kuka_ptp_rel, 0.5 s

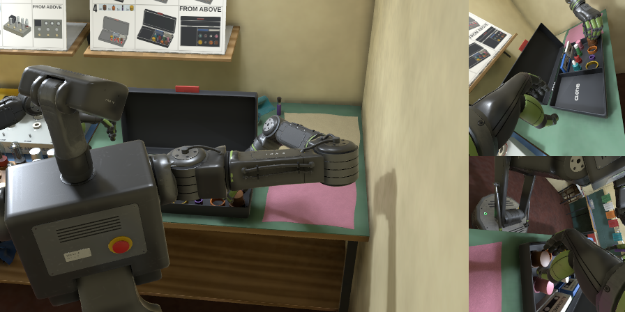R joints 81 108 -102 118 127 -69 -127, 236 -381 878, 30 14 -94, -42 91 0, 43, tips 15 18 124, 21 76 125, 4 76 125, -12 76 122, -28 78 110. L joints 87 31 -85 101 97 -48 -12, 449 -45 991, 2 -17 -98, -19 97 -17, 55, tips 15 -12 124, 21 -82 125, 4 -82 126, -13 -82 122, -28 -85 109. Torso joints 400. Base. Camera -879 -81 1953, 75 -20 -63, -29 -96 -4

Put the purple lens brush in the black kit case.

R: PTP_REL {A1 3.58, A2 3.68, A3 5.37, A4 -5.44, A5 3.05, A6 -5.69, A7 4.10}
R: GRIP(36.8)
R: SET_thumb({thumb_x -0.2, thumb_y 4.1, thumb_z -0.5})
R: SET_index({index_x 0.0, index_y -2.2, index_z 0.0})
R: SET_middle({middle_x 0.0, middle_y -2.1, middle_z -0.5})
R: SET_ring({ring_x 0.0, ring_y -1.1, ring_z 0.0})
R: SET_little({little_x 0.9, little_y -1.2, little_z 0.0})
L: GRIP(55.4)
